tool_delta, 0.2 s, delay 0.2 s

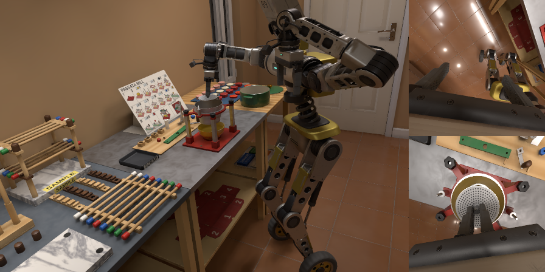R -30 459 1462, -17 99 0, 2 0 100, 13. L 249 318 1008, 0 100 0, -21 0 98, 110. Base. Camera 709, -4 43 90, 100 10 0

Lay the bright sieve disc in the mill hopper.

R487500580500500500487 L500500500
